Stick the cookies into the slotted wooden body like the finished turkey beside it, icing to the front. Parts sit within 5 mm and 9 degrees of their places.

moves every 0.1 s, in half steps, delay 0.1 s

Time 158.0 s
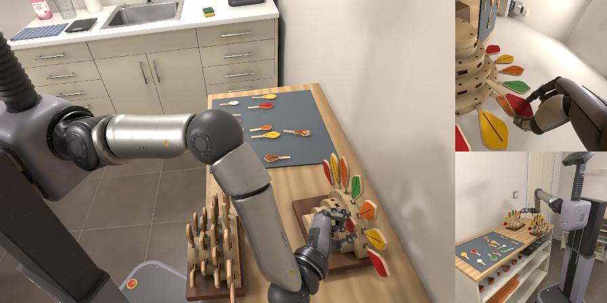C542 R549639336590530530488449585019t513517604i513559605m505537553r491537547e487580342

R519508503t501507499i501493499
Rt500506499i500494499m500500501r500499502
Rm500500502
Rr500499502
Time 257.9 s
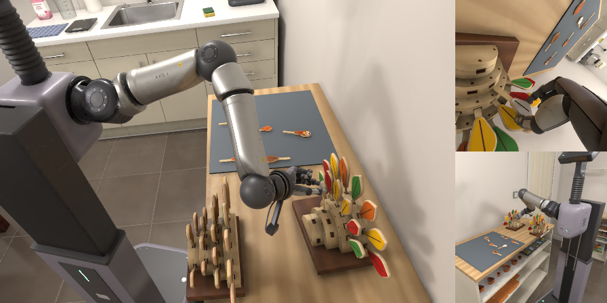C542 R541644368595532501488535593016t513519604i512558605m506537556r491536550e486576404

R498510499
R498508499
hold
hold
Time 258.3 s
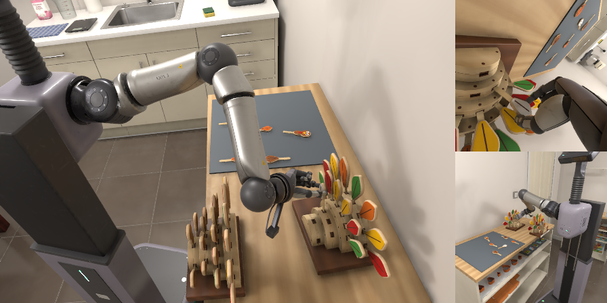C542 R541645367595532501487535593016t513519604i512558605m506537556r491536550e487577403

hold
R498506499
R500514496498502499500
R501522494
R499524493
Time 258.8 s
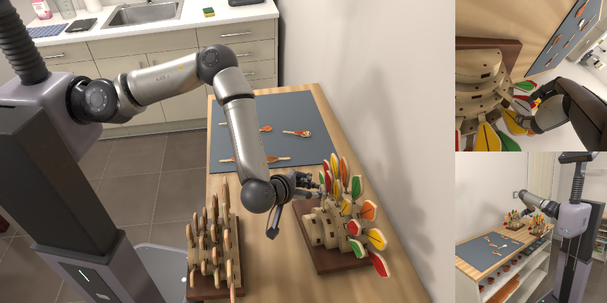C542 R541647367595532501487535593016t513519604i512558605m506537556r491536550e487578402

R498520495500500500500
Rt500503500
R497506501t500501500i500499500
Rt500499500i500501500
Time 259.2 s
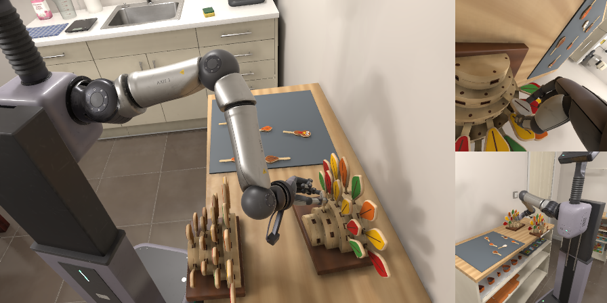C542 R541650366595532501487535593016t513519604i512558605m506537556r491536550e487580401

Rt500498500i500503500
R499498502t500497500i500503500
R499498502
Rt500499500i500503500m500499502r500499502
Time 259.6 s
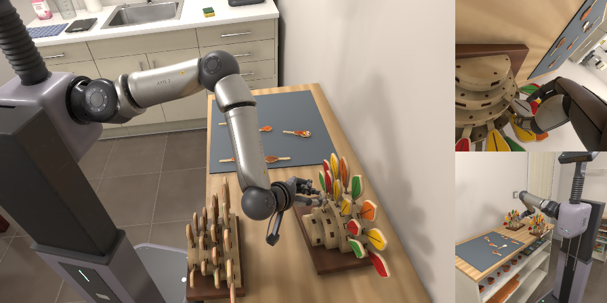C542 R541650366595532501487535593020t513517604i512561605m505537556r491536550e487580401

Rm500499504r500499504
Rt500498500i500503500m500500505
Rm500500504r500499504
Rm500500503
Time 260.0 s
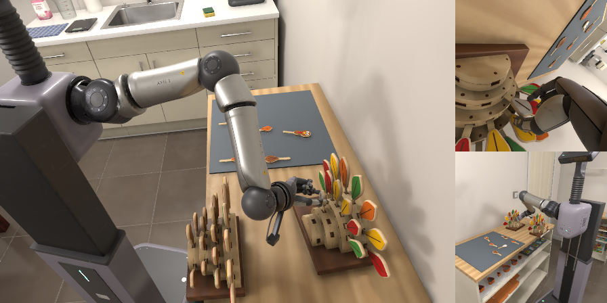C542 R541650366595532501487535593022t513515604i512564605m505537560r491534553e487580401

hold
hold
R496494503
R494490504
R487484504
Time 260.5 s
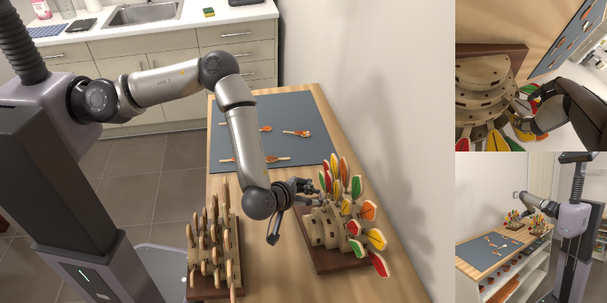C542 R541650366595532501487535593023t512514604i512564605m505536562r491534555e487579401

R478480504
R470466507
R465454512499500502500
R458448530499500511500
